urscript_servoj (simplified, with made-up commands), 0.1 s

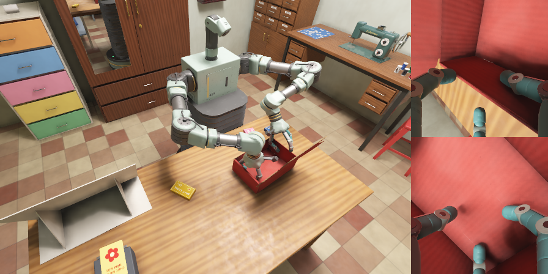R joints 95 28 -102 87 -98 83 -74, 534 -78 23, -6 26 -96, 27 -93 -27, 66, tips 0 -41 147, 37 21 147, -35 20 146. L joints 100 30 -108 124 -162 99 -65, 543 113 69, 67 3 -75, -53 -68 -50, 65, tips 0 39 146, 37 -22 147, -35 -20 146. Torso joints 225. Base. Camera 941 -612 876, -59 37 -71, 53 85 1
right: servoj([1.6573, 0.4801, -1.7730, 1.5184, -1.7030, 1.4467, -1.2939])
right: rq_move(136)
right: set_thumb([0.000, -0.041, 0.147])
right: set_index([0.037, 0.021, 0.147])
right: set_middle([-0.035, 0.020, 0.146])
left: servoj([1.7505, 0.5243, -1.8834, 2.1702, -2.8273, 1.7210, -1.1322])
left: rq_move(137)
left: set_thumb([0.000, 0.039, 0.146])
left: set_index([0.037, -0.022, 0.147])
left: set_middle([-0.035, -0.020, 0.146])
set_torso([0.225])
set_base([0.000, 0.000, 0.0000])

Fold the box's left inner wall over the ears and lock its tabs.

right: servoj([1.6268, 0.4882, -1.7761, 1.5208, -1.7044, 1.4257, -1.2928])
right: rq_move(99)
right: set_index([0.037, 0.025, 0.148])
right: set_middle([-0.058, 0.038, 0.147])
left: servoj([1.7269, 0.5218, -1.9136, 2.1524, -2.8438, 1.7004, -1.1494])
left: rq_move(160)
left: set_thumb([0.000, 0.036, 0.146])
left: set_index([0.036, -0.021, 0.147])
left: set_middle([-0.036, -0.020, 0.146])
set_base([0.000, 0.000, -0.0002])
